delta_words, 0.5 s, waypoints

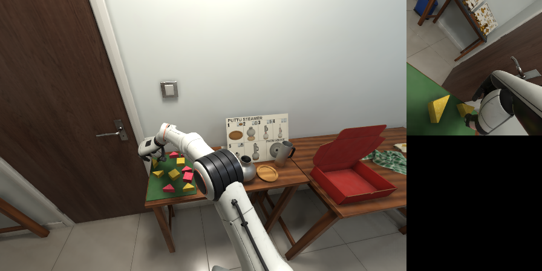R -304 656 641, -2 94 34, -100 -2 0, 22, tips 22 36 176, 21 98 179, 9 61 105, -14 57 94, -30 55 85. Camera 1522, 0 59 81, 100 0 0

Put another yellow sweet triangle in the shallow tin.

R down 17 away 1 tipaway 0 close 8t500504500i500493499m500500500r500500499l500500500
